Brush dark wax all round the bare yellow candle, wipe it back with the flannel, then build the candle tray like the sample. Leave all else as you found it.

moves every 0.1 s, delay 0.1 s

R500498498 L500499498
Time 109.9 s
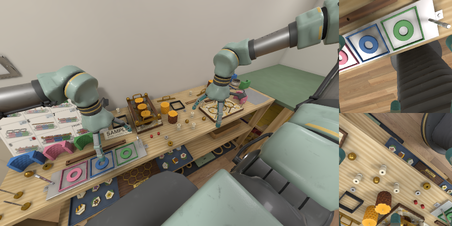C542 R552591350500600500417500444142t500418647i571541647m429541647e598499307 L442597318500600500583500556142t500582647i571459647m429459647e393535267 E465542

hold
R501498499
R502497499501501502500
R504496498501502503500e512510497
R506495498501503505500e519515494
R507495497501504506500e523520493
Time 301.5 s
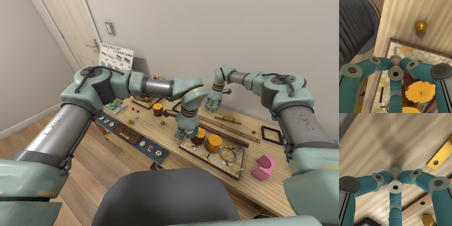C545 R572631387500600500467500406015t500484645i514507645m486508646e588553321 L519612323499600501476499597016t500516646i514493646m486492646e450547321 E496545

Ri485494492m515490491 L499517499
L499528499
L499534499
L498531499
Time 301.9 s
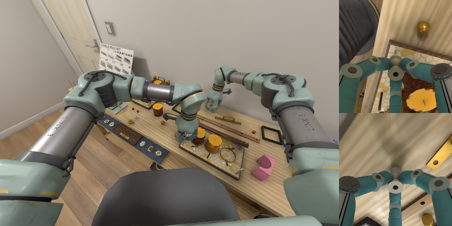C545 R572631387500600500467500406015t500484645i513508645m486508646e588553321 L519618323499600501477499597016t500515646i514493646m486492646e450550321 E496545

L498524499
L499514499
L499506499
hold
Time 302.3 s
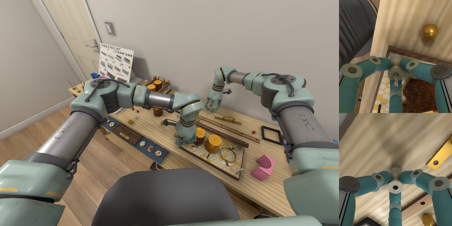C545 R571631387500600500467500406015t500484645i513508645m486507646e588553321 L519627323499600501476499597016t500515646i514493646m486492646e450556322 E496545

hold
hold
R499490498 Lt500493497i493505497m507505497
R497482497 Lt500499500i499500500m501500500
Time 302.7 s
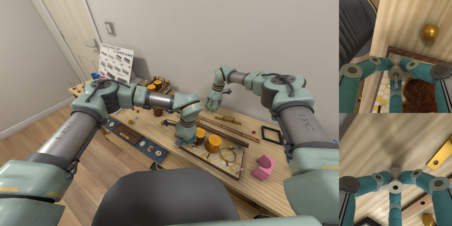C545 R572631387500600500467500406015t500484645i513508645m486507646e588553321 L519627323499600501476499597016t500516646i514493646m486492646e450556322 E496545

R489471494 Lt500502500i501499500m499499500
R477465488 L499498499t500503500i502499500m498499500
R461462481 L499491499t500504499i503499499m497499499
R448461475 L499480499i504499500m497499500
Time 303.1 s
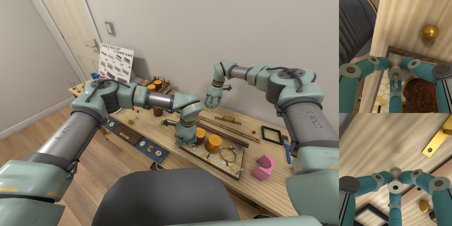C545 R567622386500600500467500405015t500484645i513508645m486507646e589548320 L519627323499600501476499597021t500518646i516491646m484491646e450556321 E496545

R440462472 L498464499t500503500i503499500
R438462471 L495451498500499500500t500502501i502498501m498498501
R442466473 L483445497500496500500t500502501i502498501
R450470476500499500500 L468446495500491500500
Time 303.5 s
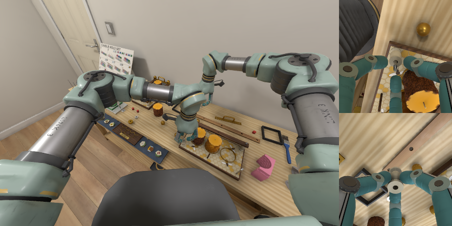C545 R546609376501600500467500405015t500484645i513508645m486507646e586536319 L517613323499600501475499597028t500522646i519489646m481489647e448547321 E496545

R462478481 L448461493501485500500t500501500m499499500
R472484486 L432477492501480500500
R484490492 L421490491501477501500
L417496490501476501500
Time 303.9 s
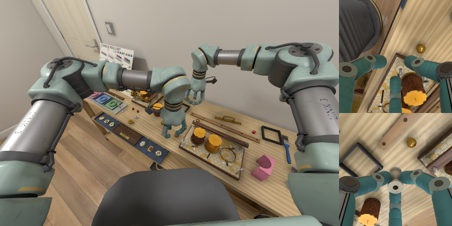C545 R536603372501600500468501405015t500484645i513508645m486507646e583533320 L501603322499600502459498591030t500523646i520488647m480488647e435541320 E496545

L416498489501476501500
L416499489502476501500
R500499498 L416499489502475501500
L416500489502475501500
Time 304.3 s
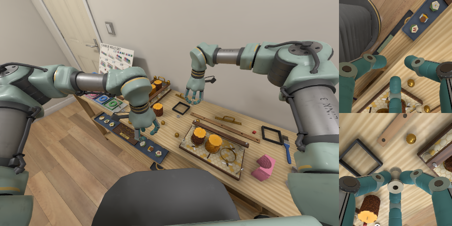C545 R535602372501600500468500405015t500484645i513508645m486507646e582532320 L474603319498600503436496577030t500523646i520488647m480488647e409541312 E496545

L416499490502475501500
L416499490502476501500
L416499490502476501500
L417499489502476501500
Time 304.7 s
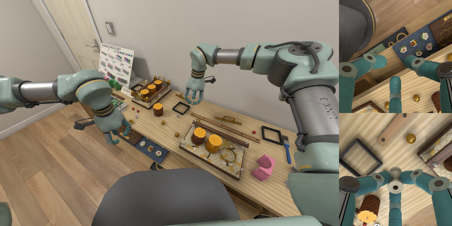C545 R535602372501600500468500405015t500484645i513508645m486507646e582532320 L446603317496600505417494555030t500523646i520488647m480488647e384543295 E496545

L417500489502476501500
L417499489502475501500
L417499490502475501500
L417499490502475500500
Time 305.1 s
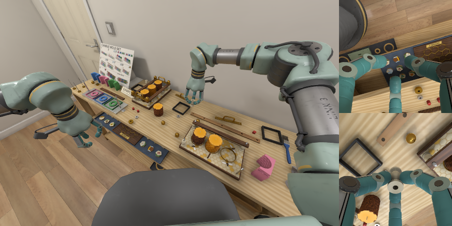C545 R535602372501600500468500405015t500484645i513508645m486507646e582532320 L414603314494600506404493526030t500523646i520488647m480488647e363547266 E496545

L417499489503476500500
L417499490503476500500
L418499489503476501500
L418499490503475501500
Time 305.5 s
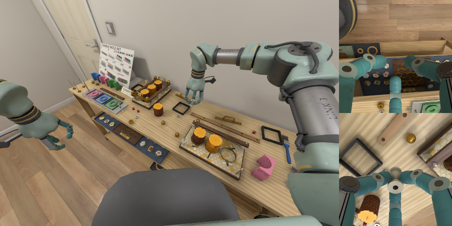C545 R535602372501600500468500405015t500484645i513508645m486507646e583532320 L390603312494600507400494502030t500523646i520488647m480488647e357550250 E496545

L418498490503475501500
L417498490503475500500
Rt500511495m516491490 L417499489503476500500
L419501489503477500500
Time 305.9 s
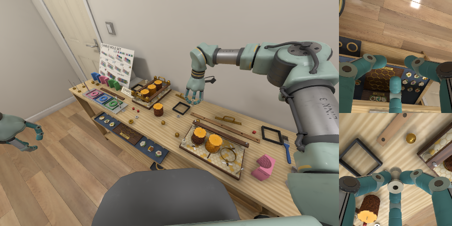C545 R535602372501600500468500405015t500484645i513508645m486507646e583532320 L362603309492599508404495473030t500523646i520488647m480488647e356554236 E496545

L430511491503480500500
L445520493503483501500
L466526495502489501500
L483524497
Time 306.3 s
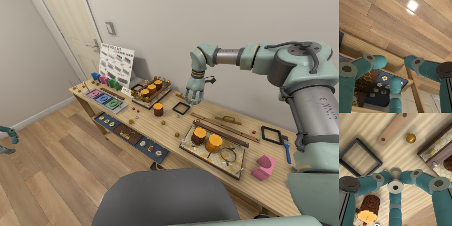C545 R535602372501600500468500405015t500484645i514508645m486508646e583532320 L339608307491599509412497452030t500523646i520488647m480488647e355555232 E496545

L494515498
L499507499
hold
hold
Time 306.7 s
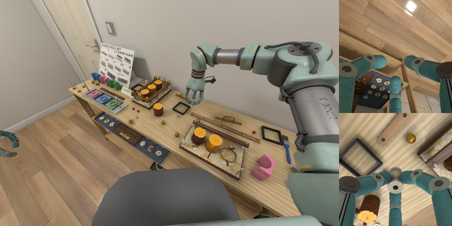C545 R535603372501600500468500405015t500484645i514508645m486508646e583532320 L336613307490599509414496449030t500523646i520488647m480488647e355556232 E496545

hold
hold
hold
L502497499
